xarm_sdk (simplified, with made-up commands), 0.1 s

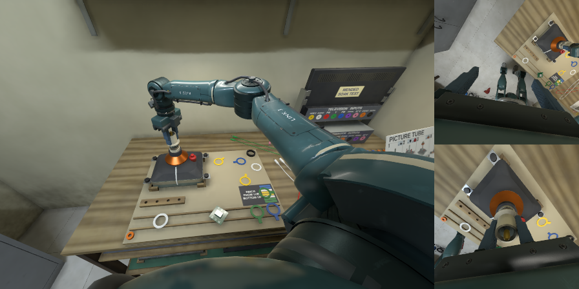R 606 -170 222, 2 0 -100, 51 -86 1, 35. L 497 182 566, 0 0 -100, 0 -100 0, 110. Base. Head -34 39. Camera 97 -48 582, 65 -44 -62, -57 -82 0
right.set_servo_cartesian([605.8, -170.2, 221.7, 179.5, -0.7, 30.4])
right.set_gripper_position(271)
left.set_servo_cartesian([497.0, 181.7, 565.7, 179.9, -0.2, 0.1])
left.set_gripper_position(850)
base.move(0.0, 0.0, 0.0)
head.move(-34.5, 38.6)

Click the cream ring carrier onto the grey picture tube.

right.set_servo_cartesian([605.9, -170.2, 193.7, 179.7, -0.3, 30.6])
right.set_gripper_position(3)
left.set_servo_cartesian([499.7, 181.5, 564.5, 179.9, -0.1, 0.1])
base.move(0.1, 0.2, 0.0)
head.move(-34.4, 38.6)
